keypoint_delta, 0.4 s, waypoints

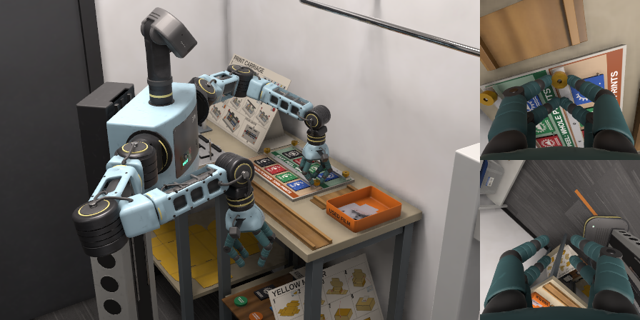R 15 827 1190, 17 98 -4, -96 17 23, 30, tips 19 -23 131, 19 23 131, -19 23 131, -19 -23 131. L 234 989 1872, 0 100 0, -97 0 -25, 17, tips 19 16 130, 19 -17 131, -19 -5 127, -19 6 127. Base. Camera 1018, -1 44 90, 100 2 0

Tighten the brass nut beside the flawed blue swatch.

R500500500504499499495501501t500500500i500501501m500500500r500499499 L511500500515500517485500483t500484493i500526488m500511494r500489494 B500500500
